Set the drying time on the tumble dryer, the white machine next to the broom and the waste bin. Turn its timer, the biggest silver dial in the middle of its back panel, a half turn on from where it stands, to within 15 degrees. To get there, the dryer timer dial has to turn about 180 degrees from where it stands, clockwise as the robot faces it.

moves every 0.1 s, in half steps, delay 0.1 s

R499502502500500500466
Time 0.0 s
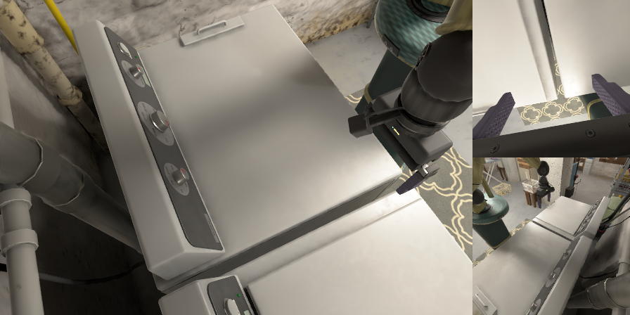C563 R560629314500600501458499591110e590530373

R493504508499498502500
R484508518500496506500
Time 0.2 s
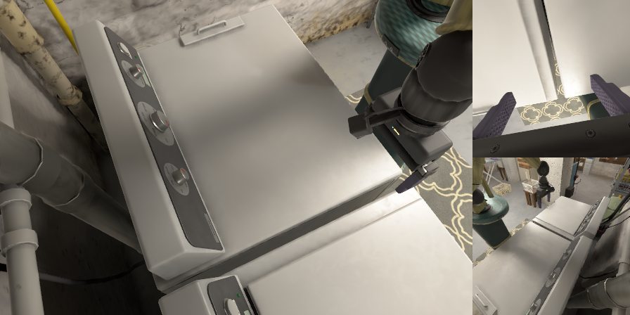C563 R559629314499600500457499590084e590530374

R470514530500492513500
R458518541501486517500
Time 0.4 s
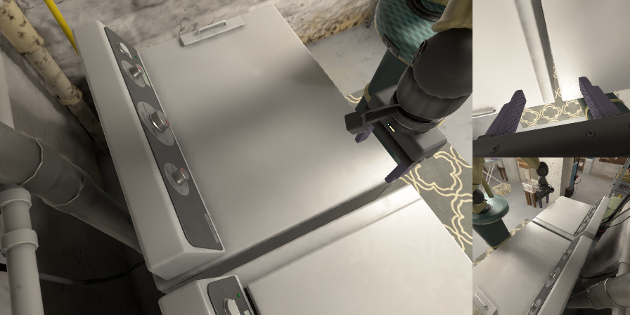C563 R556630317495600501455497589076e590529375

R444522552502484521500
R430526564502480526500
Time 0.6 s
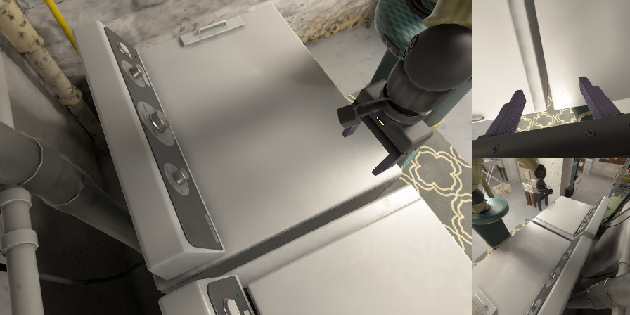C563 R550632322487599501450493586076e590528376

R424530569504478528500
R422532570504478528500
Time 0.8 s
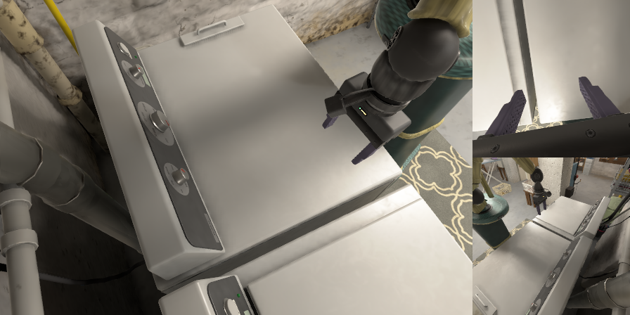C563 R542635330477597500444486582076e590528378

R422532568503478530500
R421530566503478530500
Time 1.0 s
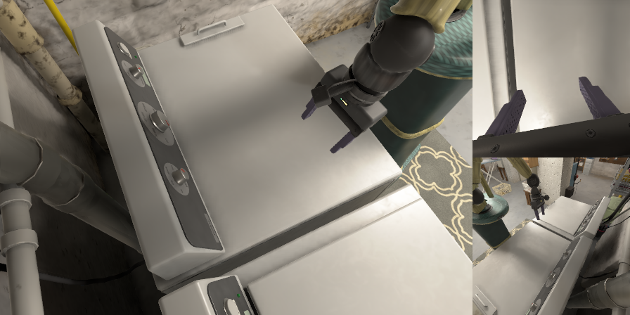C563 R533639337467594499439479577076e589528378

R427528561502480528500
R433526555502482526500
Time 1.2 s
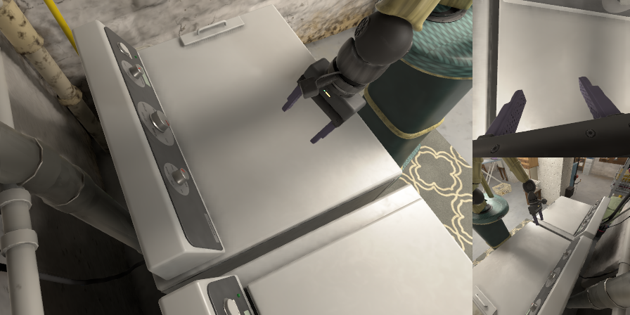C563 R525642344457590497436472571076e590529375

R437526548501482523500
R438526544502482521500
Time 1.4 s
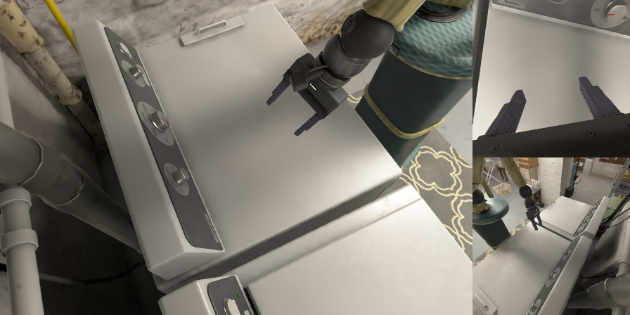C563 R518644349450587494433467567076e592532370

R438526546504484522500e517560417
R431526546502484526500e506576412
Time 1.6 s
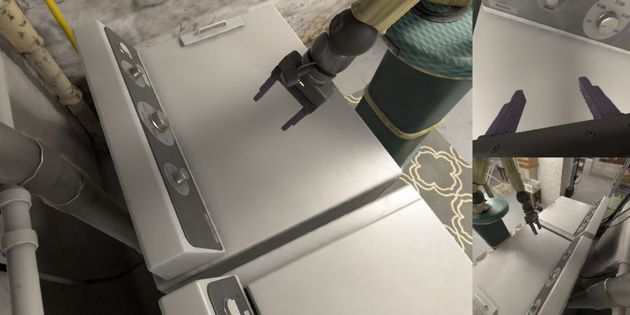C563 R512647354444583492432461562076e593538361

R422528549502480528500e483596413
R415530551501478530500e462610421
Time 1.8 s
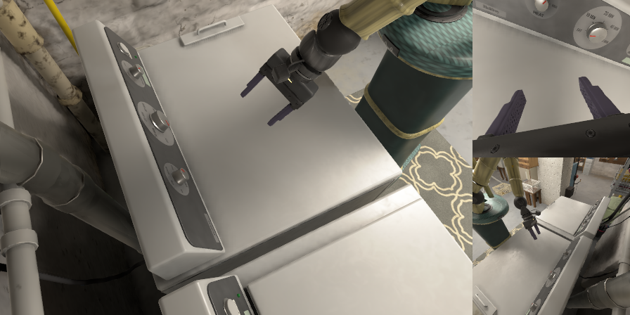C563 R504650359437577488432453557076e591548351

R413534551501478530500e441616440
R411536546503478530500
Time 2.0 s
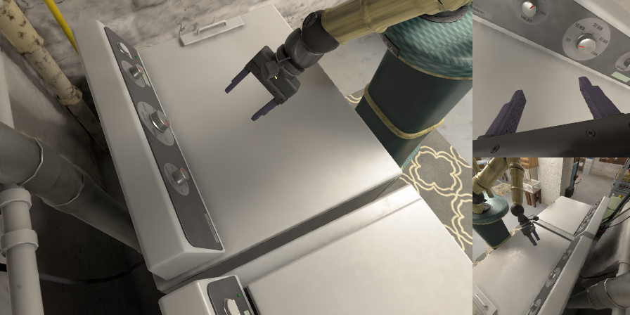C563 R494653364430570483433446551076e585561344

R410536539503478530500
R411536531501478530500
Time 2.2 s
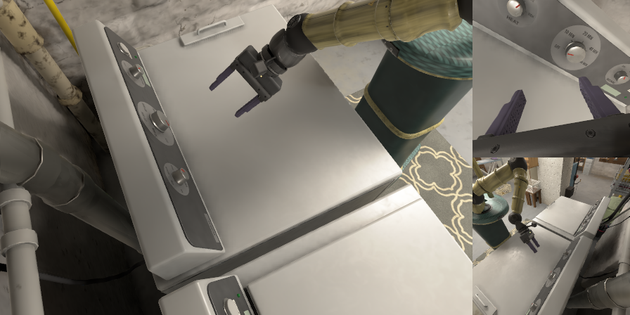C563 R484657369425562478436438544076e576574342

R409540524501478530500
R412538513500478527500
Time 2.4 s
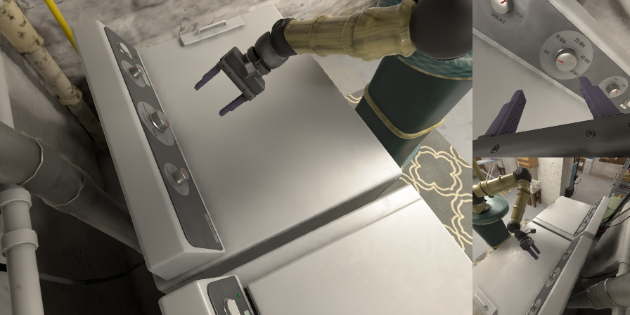C563 R474660371421554472439430538076e567586342

R424534502501482523500
R442526492500486519500e462568515
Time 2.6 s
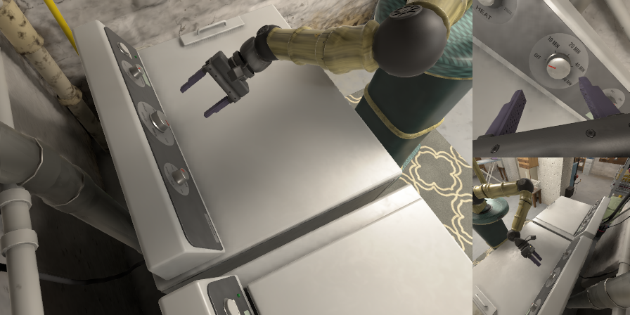C563 R465664372419547466443425533076e560595345

R460520488500490515500
R474514490499494510500
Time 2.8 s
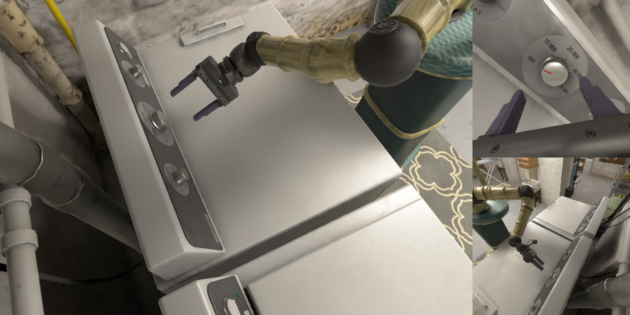C563 R461666370418543463446422531076e558602346

hold
hold
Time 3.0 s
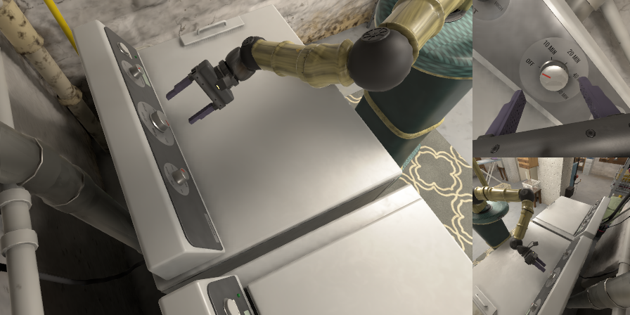C563 R459667370417541462447421530076e557603346

hold
hold
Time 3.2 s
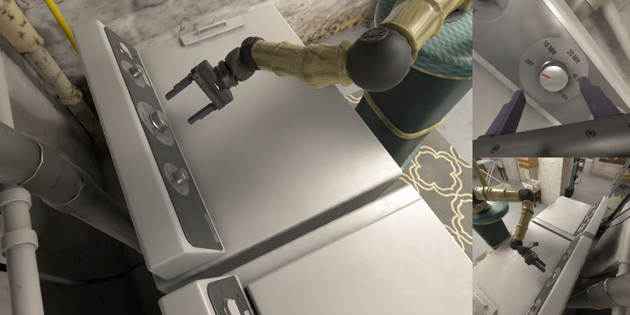C563 R459667370417541462447421530076e557603346

R500502500
hold
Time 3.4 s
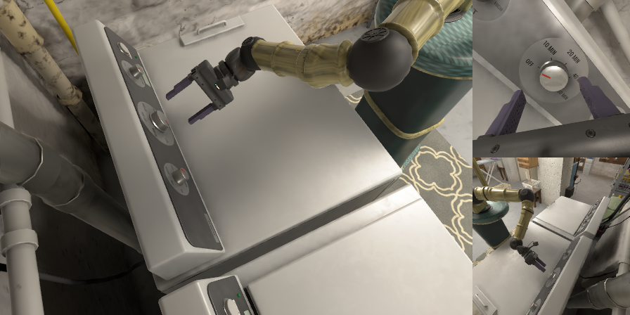C563 R459667370417541462447421530076e557603346

R500502500
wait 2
R485510500
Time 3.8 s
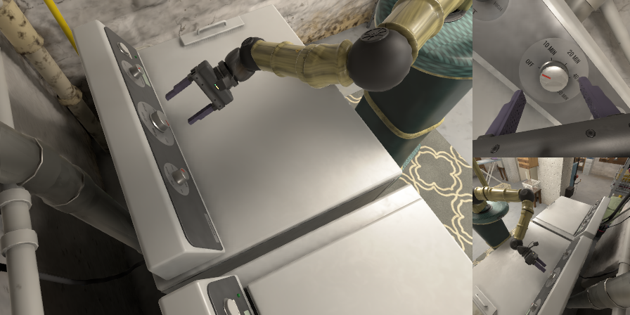C563 R459667369417541462447421530076e557603346

R468516494
R459520491
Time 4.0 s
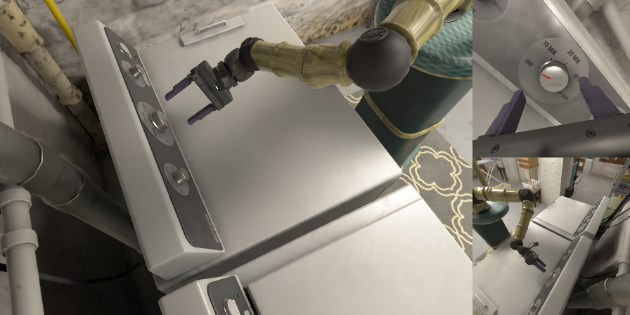C563 R457668369417541462447421530076e555605348

R457520489
R464518489
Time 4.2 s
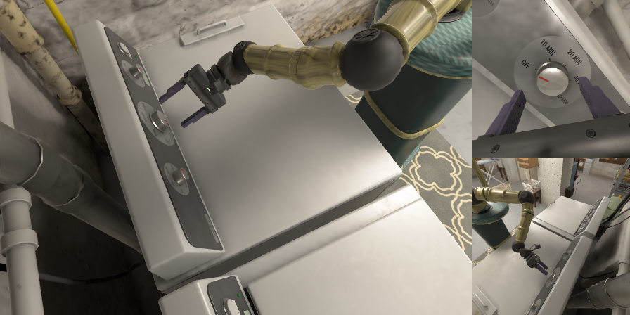C563 R452670368417541462447421530076e553607350

R473514487
R480512492
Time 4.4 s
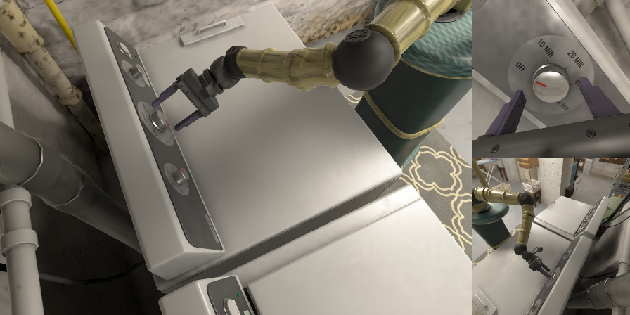C563 R448672367417541462447421530076e551608351

R485508493
R493504496
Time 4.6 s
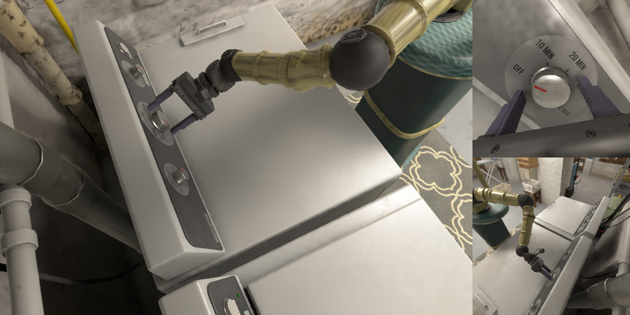C563 R446673366417541462447421530076e550609352

hold
hold
